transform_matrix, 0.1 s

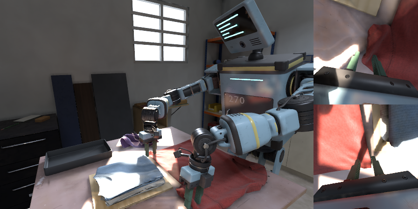R 586 -205 899, 2 1 -100, 100 1 2, 33. L 637 144 900, 17 0 -99, -99 0 -17, 37. Base. Camera 976 456 1330, -53 -82 -22, -83 55 -2
right matrix: -0.008 1.000 0.016 0.586 1.000 0.008 0.007 -0.205 0.006 0.016 -1.000 0.899; gripper: 0.033
left matrix: -0.005 -0.985 0.172 0.637 -1.000 0.005 0.001 0.144 -0.002 -0.172 -0.985 0.900; gripper: 0.037
base: 0.000 0.000 0.000

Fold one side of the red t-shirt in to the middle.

right matrix: -0.009 1.000 0.017 0.586 1.000 0.009 0.007 -0.205 0.007 0.017 -1.000 0.897
left matrix: -0.005 -0.994 0.111 0.637 -1.000 0.007 0.011 0.144 -0.012 -0.111 -0.994 0.895; gripper: 0.038
